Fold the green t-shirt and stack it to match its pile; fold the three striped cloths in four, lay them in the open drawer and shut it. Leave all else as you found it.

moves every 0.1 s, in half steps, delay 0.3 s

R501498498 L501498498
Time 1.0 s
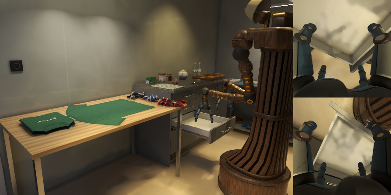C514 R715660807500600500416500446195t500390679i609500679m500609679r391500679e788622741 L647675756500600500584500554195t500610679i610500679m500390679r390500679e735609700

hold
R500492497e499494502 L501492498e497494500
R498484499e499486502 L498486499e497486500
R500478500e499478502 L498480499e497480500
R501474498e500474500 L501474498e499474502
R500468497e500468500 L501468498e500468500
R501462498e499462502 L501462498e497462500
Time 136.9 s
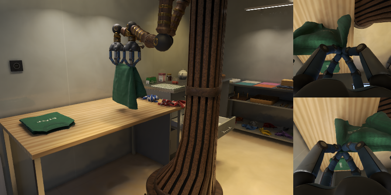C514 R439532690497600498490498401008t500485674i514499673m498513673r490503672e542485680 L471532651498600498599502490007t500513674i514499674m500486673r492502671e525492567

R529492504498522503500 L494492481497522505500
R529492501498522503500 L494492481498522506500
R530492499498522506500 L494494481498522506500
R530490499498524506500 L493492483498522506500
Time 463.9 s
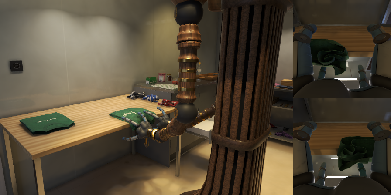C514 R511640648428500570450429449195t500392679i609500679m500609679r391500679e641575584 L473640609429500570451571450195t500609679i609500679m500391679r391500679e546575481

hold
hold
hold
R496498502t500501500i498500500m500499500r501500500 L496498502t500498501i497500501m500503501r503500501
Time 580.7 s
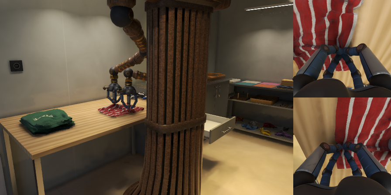C514 R463619668500600500498500600017t500486679i514500679m500523678r477500679e566561657 L428619706500600500400500498002t500513673i510502671m501492671r490500671e500504644

Rt500503498i495499497m500498499r503500499
Rt500502499i497498498m500500501r501500500
Rt500503499i495498498m500496500r505500500
hold
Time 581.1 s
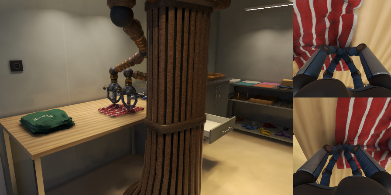C514 R463620668500600500498500600013t500490680i512502680m500523678r477500679e566561657 L428619706500600500400500498002t500513673i510502671m501492671r490500671e500504644

Ri494498499m500495500r505500500
Rt500498499i501498499m500493500r507500500
R500498497t500489499i509498498m501500500r499500500 L500502497
R500496497t500494499i503498498m500495500r504500500 L500504497
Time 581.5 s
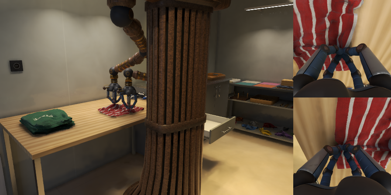C514 R463620668500600500498500600009t500491680i511502680m500520679r481500679e566561657 L428619706500600500400500498002t500513673i510502671m501492671r490500671e500504644

Rt500494499i505499499m500502500r498500500 L500506497
R502496497t500499500m500501500 L498506499
R502496497t500493500i508500500m500508500r493500500 L498506499e488500504
R500496497t500497500i502500500m500502500r498500500 L501506498e487492508
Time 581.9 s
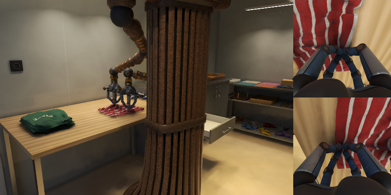C514 R463619668500600500498500600013t500484679i515501679m500517679r483500679e566561657 L428620706500600500400500498002t500513673i510502671m501492671r490500671e500505644

R500496497t500494500i506500500m500506500r494500500 L501506498e488496506
Rt500499500i502500500m500502500r498500500 L498506499e489502502
R500496497t500494500i507500500m500507500r493500500 L500506497e488500504
Rt500499500i502500500m500502500r498500500 L501506498e488494506
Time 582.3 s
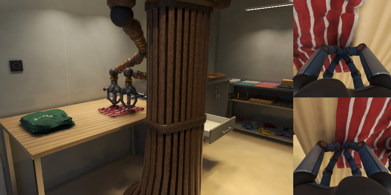C514 R463619668500600500498500600022t500479679i520500679m500520679r480500679e566561657 L428622706500600500400500498002t500513673i510502671m501492671r490500671e499504645

R501496496t500494500i507500500m500507500r493500500 L501506498e487492508
R502496497t500499500i502500500m500502500r498500500 L500506500e484492508
R501496498t500493500i507500500m500507500r493500500 L501506498e484492508
R500496497t500489500i511500500m500511500r489500500 L500506497e485492507
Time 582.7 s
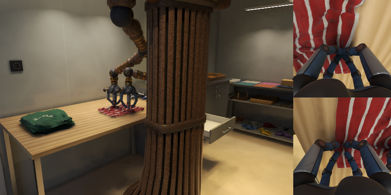C514 R463618668500600500498500600030t500475679i525500678m500525679r475500679e566561657 L428624707500600500400500498002t500513673i510502671m501492671r490500671e497504645

Rt500486500i514500500m500514500r486500500 Le487496505
hold
hold
hold
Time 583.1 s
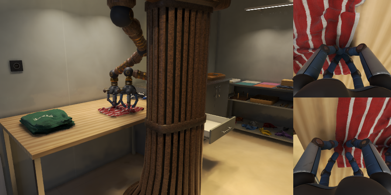C514 R464617668500600500498500600048t500466679i533500678m500533678r467500679e566561657 L428626707500600500400500498002t500513673i510502671m501492671r490500671e496501647

hold
hold
hold
L501498498
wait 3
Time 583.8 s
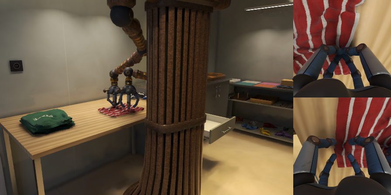C514 R464617668500600500498500600064t500458679i542500678m500542679r459500679e566561657 L428626707500600500400500498002t500513673i510502671m501492671r490500671e495501647

R501514498
R500530497
R500536497
R501534498
R501526498
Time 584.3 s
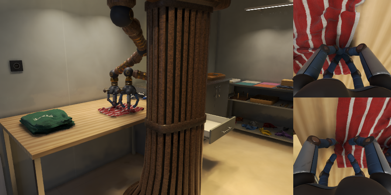C514 R464619668500600500498500600064t500458679i542500678m500542679r459500679e566561657 L428626707500600500400500498002t500513673i510502671m501492671r490500671e496501647

R500518497
R500516497
R501514498
R501506498
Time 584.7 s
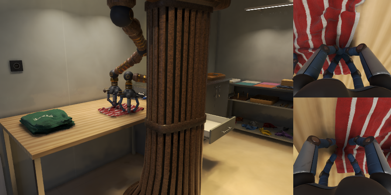C514 R464626668500600500498500600064t500458679i542500678m500542679r458500679e567562655 L428626707500600500400500498002t500513673i510502671m501492671r490500671e496501647

hold
R500500497
hold
hold
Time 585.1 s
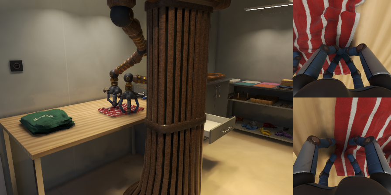C514 R464629668500600500498500600064t500458679i542500678m500542679r459500679e567562654 L428626707500600500400500498002t500513673i510502671m501492671r490500671e496501647

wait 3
Rr499500500
hold
hold
R502504497r499500501
R502508497e500500507
R500508497
hold
hold
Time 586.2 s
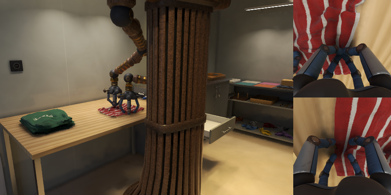C514 R464630668500600500498500600063t500458679i542500678m500541678r459500678e567562654 L428626707500600500400500498002t500513673i510502671m501492671r490500671e495501647

R498508499t500504500i496500500m499497500r503500501
R496508499t500511496i485500495m500485495r515500495
R494508501t500523490i468500485m500468485r532500485
R496506502t500531483i457500474m500457474r543500474
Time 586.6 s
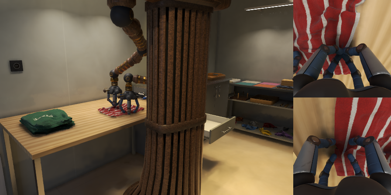C514 R464630668501600500498500600063t500458679i542500678m500541678r459500678e567562655 L428626707500600500400500498002t500513673i510502671m501492671r490500671e495501647

R496500502t500524487i467500480m500467480r532500480
R496498502t500514494i482500490m500482491r517500491
R497498500i482502491r517501492
R497498500t500513494i481502489m500481490r519501490
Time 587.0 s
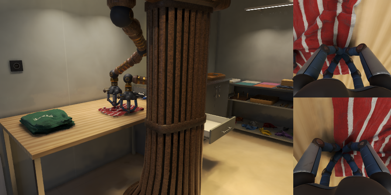C514 R463631669500600500498500600014t500480670i514500666m500514666r487500666e566562655 L428626707500600500400500498002t500513673i510502671m501492671r490500671e496501647

R496500502t500515492i479502487m500479487r521501488
R496500502t500516491i478502485m500478486r522501486
Rt500517490i477502484m500477485r523501485
Rt500518489i476502483m501476484r524501484
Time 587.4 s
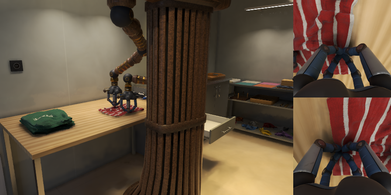C514 R462630670500600500498500600010t500483671i512498669m500513669r487499668e565562656 L428625707500600500400500498002t500513673i510502671m501492671r490500671e496501647

Rm501476483r525501483
Rt500519488m501475482
Ri475502482r526501482
hold
Rt500519487i475502481
Rt500520487i474502481m501474481
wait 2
Ri474502480r527501481
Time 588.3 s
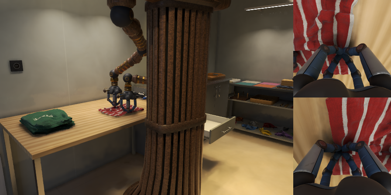C514 R462630670500600500498500600010t500483673i512498671m499513670r487499670e565562656 L428626707500600500400500498002t500513673i510502671m501492671r490500671e496501647

Rm501473481
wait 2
R500498497m501473480 L500494497
R500490497t500521486 L501490496
R500486497i473502480 L501488496
R500482497r528501480 L501488496
R501482498i473502479 L501488496
R501482498m501472480 L499490494
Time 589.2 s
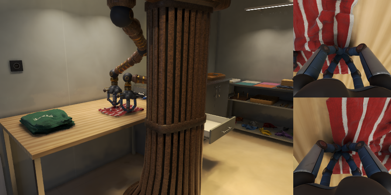C514 R462629670500600500498500600009t500484674i512498671m499513671r487499671e565562656 L428624707500600500400500498002t500513673i510502671m501492671r490500671e496501647

R500482497m501472479 L499490494
R500482497 L501490496
R501484498t500522485i472502478 L500490497
R501484498e497494510 L500490497
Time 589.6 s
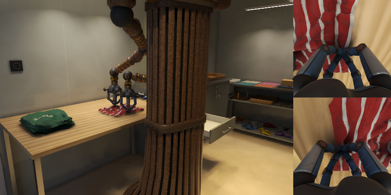C514 R462625670500600500498500600009t500484674i512498672m499512671r487499671e565562657 L429622706500600500400500498002t500513673i510502671m501492671r490500671e498499647

R500482497e496494512 L501488496
R500484497e497496508 L501490496
R500490497r529501479e497498505 L501494496
Re497498505 L500496497
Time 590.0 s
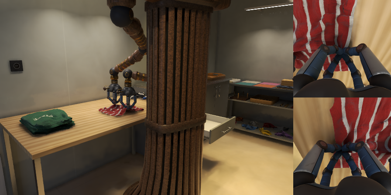C514 R462622671500600500498500600009t500484674i512498672m499513672r487499671e565561658 L429621706500600500400500498002t500513673i510502671m501492671r490500671e499498647

hold
hold
R499484494 L495484494
R497468490 L493468490e503480507
R495462489 L491460489e501476508
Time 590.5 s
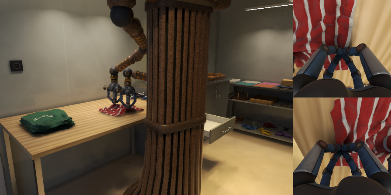C514 R462620670500600500498500600009t500484674i512498672m499513672r487499671e564561658 L429619706500600500400500498002t500513673i510502671m501492671r490500671e499497648

R494462491 L491462489e500480507
R494464491 L490464490
R494464491 L488464489
R495464489 L488464489
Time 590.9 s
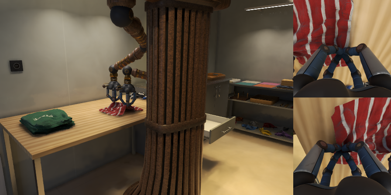C514 R461614669500600500498500600009t500484674i512498672m499513672r487499671e563560659 L427614705500600500400500498002t500513673i510502671m501492671r490500671e501494648

R495464489 L491462489
R495464489e487492518 L491462489
R495464489e486492520 L488464489e497480508
R488470486e480492515 L484470484e494482508
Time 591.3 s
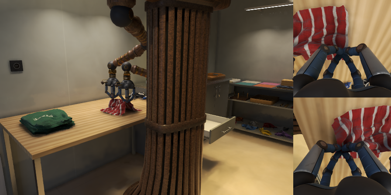C514 R460606668500600500498500600009t500484674i512498672m499513672r487499671e561559661 L425606703500600500400500498002t500513673i510502671m501492671r490500671e503489649

R481474479499500502500e476492510 L481474479499500502500e494488505
R479476475e475492511 L477476477
R480476473499500502500e477484525 L477474477497500500500
R479474475e478476538 L479474475
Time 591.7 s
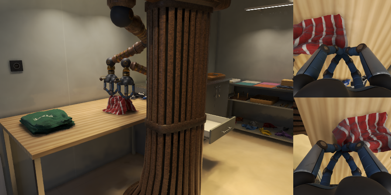C514 R458599666500600500498500600009t500484674i512498672m499513672r487499671e558558663 L423598701500600500400500498002t500513673i510502671m501492671r490500671e504485650

R480474476499500502500e476472544 L479474478499500502500
R480476476e478472545 L477476477
R480476476496500502500e474468543 L479476475499500502500
R479476475e475466541 L479474475
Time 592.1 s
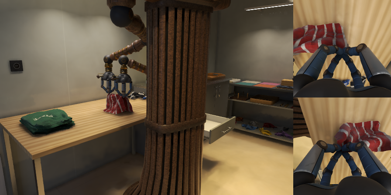C514 R453593660499600499498501600009t500484674i512498672m499513672r487499671e553555668 L418593696499600499400499498002t500513673i510502671m501492671r490500671e504482651

R479476475e472466539 L477474477497500500500
R480476476499500502500e472466539 L477476477496500502500
R479476475e472464539 L477476477
R479474475496500502500e470462535 L477474477
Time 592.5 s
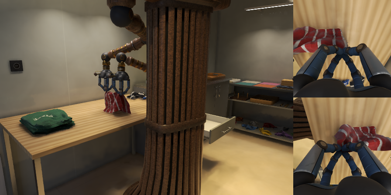C514 R449588656498600498499502600009t500484674i512498672m499513672r487499671e547548678 L413588691498600499400498498002t500513673i510502671m501492671r490500671e504479652

R482476477e474464533 L479476478499500502500
R489486485e483478520 L489486485
Re495492507
hold
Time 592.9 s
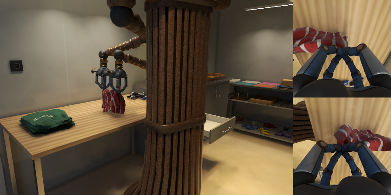C514 R444582651497600497499503600009t500484674i512498672m499513672r487499671e540540686 L408582686497600497400497498002t500513673i510502671m501492671r490500671e502477653

hold
hold
hold
hold
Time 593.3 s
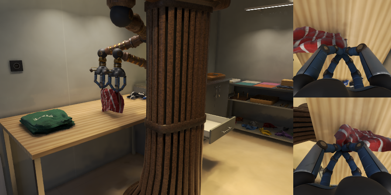C514 R443581649497600496499504600009t500484674i512498672m499513672r487499671e538537688 L406581685496600496400496498002t500513673i510502671m501492671r490500671e502476653

hold
L500498497
hold
hold
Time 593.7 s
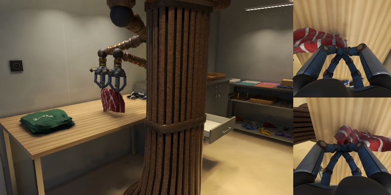C514 R443581649497600496499504600009t500484674i512498672m499513672r487499671e538537688 L406581685496600496400496498002t500513673i510502671m501492671r490500671e502477653

hold
hold
hold
hold
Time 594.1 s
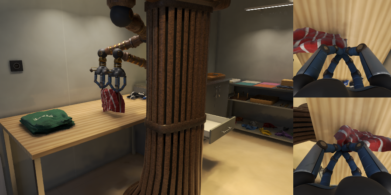C514 R443581649497600496499504600009t500484674i512498672m499513672r487499671e538537688 L406581685496600496400496498002t500513673i510502671m501492671r490500671e502477653

hold
hold
hold
hold
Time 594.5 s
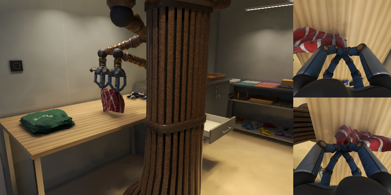C514 R443581649497600496499504600009t500484674i512498672m499513672r487499671e538537688 L406581685496600496400496498002t500513673i510502671m501492671r490500671e502477653

hold
hold
hold
hold
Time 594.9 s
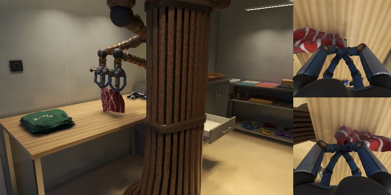C514 R443581649497600496499504600009t500484674i512498672m499513672r487499671e538537688 L406581685496600496400496498002t500513673i510502671m501492671r490500671e502477653

hold
hold
hold
hold
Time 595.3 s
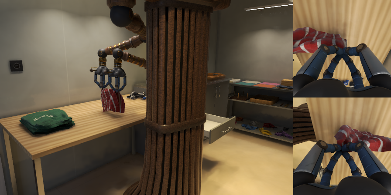C514 R443581649497600496499504600009t500484674i512498672m499513672r487499671e538537688 L406581685496600496400496498002t500513673i510502671m501492671r490500671e502477653

hold
hold
hold
hold
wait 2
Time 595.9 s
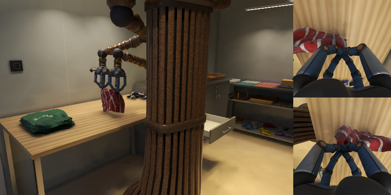C514 R443581649497600496499504600009t500484674i512498672m499513672r487499671e538537688 L406581685496600496400496498002t500513673i510502671m501492671r490500671e502477653

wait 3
R506508487e505492511 L506508487
R513518478499500502500e509484521 L512518476499500502500
R517520476e511480525 L514520473
R517520476499500502500e511482523 L515520476499500502500
R516520474498500503500e512494511 L516522477
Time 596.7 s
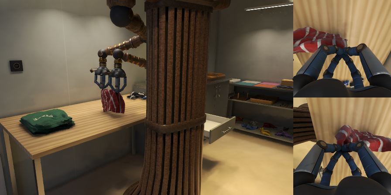C514 R444582647496600496499504600009t500484674i512498672m499513672r487499671e539537689 L407582683496600496400496498002t500513673i510502671m501492671r490500671e503477652

R516522474 L515522476499500502500
R515522476497500500500 L513520475498500503500
R515522476497500500500 L513520478
R516524487496500502500 L515524489496500502500
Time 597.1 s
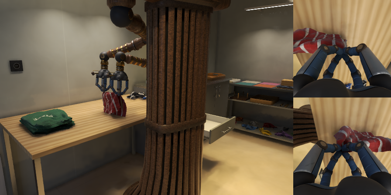C514 R447587642494600495499505600009t500484674i512498672m499513672r487499671e541534693 L411587678495600495400495498002t500513673i510502671m501492671r490500671e507480650

R518524503497500505500 L518526503495500504500
R519526508494500505500 L519526511494500505500
R520526509494500505500e546506501 L517526510494500505500e506520492
R519526508494500505500e545504502 L517526507495500507500e504518491
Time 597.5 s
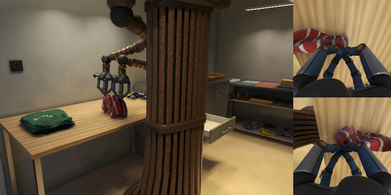C514 R451593639493599493499507600009t500484674i512498672m500513672r487499671e546538691 L414592675493599493400493499002t500513673i510502671m501492671r490500671e510484648

R517526507494500505500e545508495 L517526507495500507500
R517528507495500507500m500471479e550520481 L519526508495502507500
R519526508495500507500e548520480 L516526509497502505500
R519524511494500505500 L516524512495500504500
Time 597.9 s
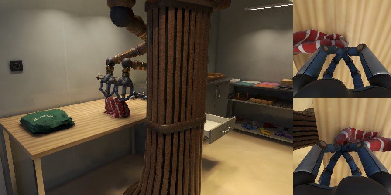C514 R455599642489599488498512599009t500484674i512498672m500513672r487499671e557540691 L418599678488599488401488499002t500513673i510502671m501491671r490500671e513488645

R517524514494500505500 L517524514494500505500
R517524514494500505500 L517524517494500508500
R518524516494500505500 L518524516495500507500
R518524516494500505500 L520524514494500505500
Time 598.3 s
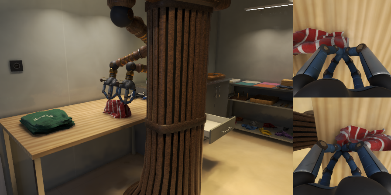C514 R459605644484597483497516599009t500483675i512498672m500512672r487499672e568543687 L422605681484597483401484500001t500513673i510502671m501491671r490500671e515493643

R518522516495500507500 L517522514494500505500
R517522514495500507500 L516522516495500507500
R516524516494500505500 L517522517495500507500
R517524517494500505500 L517524514494500505500e484518498
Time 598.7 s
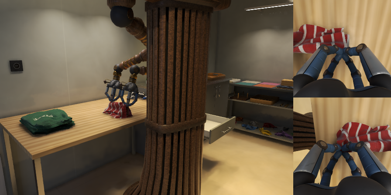C514 R462610648480596479497521598009t500483675i512498672m500512672r487499672e577543686 L425610684480596479402480501001t500513673i510502671m501491671r490500671e515499640

R518522516494500505500 L517524514494500505500e480518501
R517518517494500505500m500471478 L518518516497500505500e483516500
R520516517494500505500 L518516516497500505500
R520514517495500507500 L517514517497500505500
